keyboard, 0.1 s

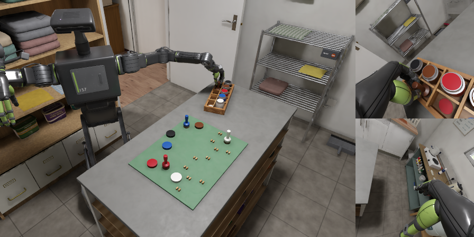R -595 527 703, 0 100 0, 34 0 -94, 96, tips 15 -12 123, 21 106 124, 4 106 125, -13 107 122, -28 104 102. L 271 822 1428, 4 100 -2, -78 2 -63, 9, tips 15 -37 124, 24 -63 125, 6 -58 124, -10 -43 56, -22 -42 51. Base. Camera 908, 0 62 78, 100 0 0

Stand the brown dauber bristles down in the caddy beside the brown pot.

L> r3 x9
